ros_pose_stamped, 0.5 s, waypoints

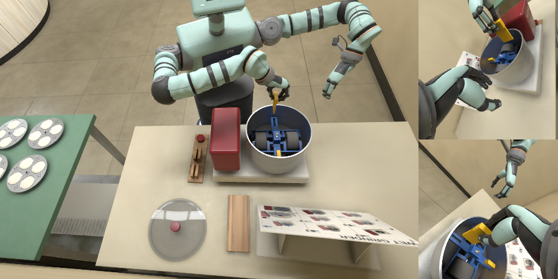R 452 111 320, 1 -2 -100, 35 94 -1, 9, tips 12 26 104, 17 47 105, 3 48 105. L 486 305 304, 5 3 -100, -53 85 0, 37, tips 13 -14 104, 18 -64 105, 3 -64 106. Base. Camera 959 -200 985, -53 3 -84, 27 95 -13
right_pose: {position: {x: 0.4521, y: 0.1108, z: 0.3203}, orientation: {x: 0.178, y: 0.984, z: -0.008, w: 0.004}}
right_gripper: {position: 0.0091}
right_thumb: {thumb_x: 0.0124, thumb_y: 0.0256, thumb_z: 0.1040}
right_index: {index_x: 0.0166, index_y: 0.0470, index_z: 0.1055}
right_middle: {middle_x: 0.0029, middle_y: 0.0477, middle_z: 0.1052}
left_pose: {position: {x: 0.4855, y: 0.3050, z: 0.3042}, orientation: {x: -0.273, y: 0.962, z: 0.008, w: 0.028}}
left_gripper: {position: 0.0369}
left_thumb: {thumb_x: 0.0126, thumb_y: -0.0145, thumb_z: 0.1044}
left_index: {index_x: 0.0177, index_y: -0.0641, index_z: 0.1050}
left_middle: {middle_x: 0.0029, middle_y: -0.0639, middle_z: 0.1055}
base: {forward: 0.0000, left: 0.0000, turn_left: 0.000}

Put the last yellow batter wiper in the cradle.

right_pose: {position: {x: 0.4546, y: 0.1217, z: 0.2418}, orientation: {x: 0.178, y: 0.984, z: -0.002, w: 0.000}}
right_gripper: {position: 0.0000}
right_thumb: {thumb_x: 0.0138, thumb_y: 0.0401, thumb_z: 0.0992}
right_index: {index_x: 0.0167, index_y: 0.0370, index_z: 0.1014}
right_middle: {middle_x: 0.0035, middle_y: 0.0443, middle_z: 0.1035}
left_pose: {position: {x: 0.4857, y: 0.3045, z: 0.3043}, orientation: {x: -0.273, y: 0.962, z: 0.008, w: 0.028}}
left_gripper: {position: 0.0374}
left_thumb: {thumb_x: 0.0127, thumb_y: -0.0142, thumb_z: 0.1044}
left_index: {index_x: 0.0186, index_y: -0.0644, index_z: 0.1059}
left_middle: {middle_x: 0.0030, middle_y: -0.0632, middle_z: 0.1055}
